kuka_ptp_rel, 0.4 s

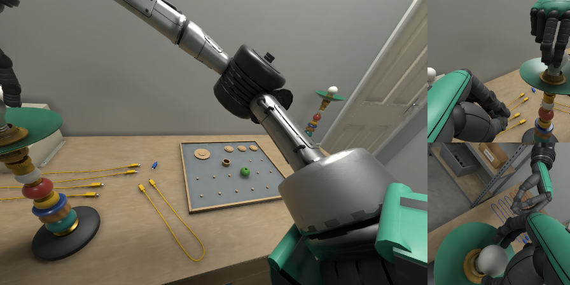R joints 121 20 -76 73 118 -80 -27, 525 44 355, 1 0 -100, 7 100 0, 48, tips 15 15 125, 24 78 125, 7 78 125, -9 39 64, -21 38 57. L joints 76 47 -25 81 109 -87 -4, 565 208 317, -23 -57 -79, -73 63 -25, 0, tips 13 -41 123, 22 -49 125, 4 -51 125, -12 -51 122, -28 -53 109. Torso joints 162. Base. Head -41 24. Camera 174 -61 471, 58 -60 -56, -64 -76 15

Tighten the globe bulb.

R: PTP_REL {A1 -0.49, A2 -12.01, A3 1.76, A4 -21.87, A5 7.66, A6 -18.04, A7 -31.39}
R: GRIP(48.2)
R: SET_ring({ring_x -0.5, ring_y 0.9, ring_z 1.6})
R: SET_little({little_x -0.1, little_y 0.3, little_z 1.2})
L: PTP_REL {A1 0.02, A2 -0.09, A3 -0.10, A4 0.06, A5 -0.11, A6 0.07, A7 0.09}
